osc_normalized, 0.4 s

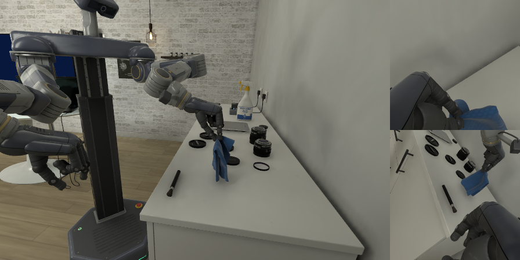R 618 -166 119, -1 18 -98, -7 98 18, 13, tips 15 27 124, 15 67 126, 7 44 74, -10 40 66, -22 39 60. L 643 212 148, 22 28 -93, -57 -74 -36, 0, tips 13 -41 125, 16 -54 126, 6 -45 63, -10 -43 56, -22 -42 51. Camera 1041 -164 346, -77 56 -31, 58 81 3

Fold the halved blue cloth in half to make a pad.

[-0.001, -0.003, 0.000, 0.000, 0.000, 0.000, 0.74, 0.000, 0.000, 0.000, 0.000, 0.000, 0.000, 0.000, 0.000, 0.000, 0.000, 0.000, 0.000, 0.000, 0.000, 0.000, -0.273, -0.281, 0.007, -0.075, 0.057, -0.004, 0.99, 0.000, 0.000, 0.000, 0.000, 0.000, 0.000, 0.000, 0.000, 0.000, 0.000, 0.000, 0.000, 0.000, 0.000, 0.000]
